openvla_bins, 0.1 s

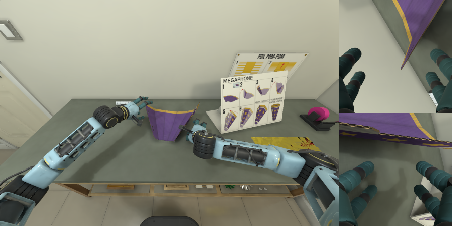R 131 87 589, 8 -8 99, 44 -89 -11, 54, tips 19 -35 131, 19 35 131, -19 35 131, -19 -35 131. L -138 -27 619, 45 -19 87, -52 74 43, 90, tips 18 53 131, 19 -53 131, -19 -53 131, -19 53 131. Base. Head 0 43. Camera 523, 0 -73 -68

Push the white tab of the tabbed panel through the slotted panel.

128 128 128 128 128 128 124 128 128 128 128 128 128 128 128 128 128 128 128 128 128 128 128 128 128 207 128 128 128 128 128 128 128 128 128 128 128 128 128 128 128 128 128
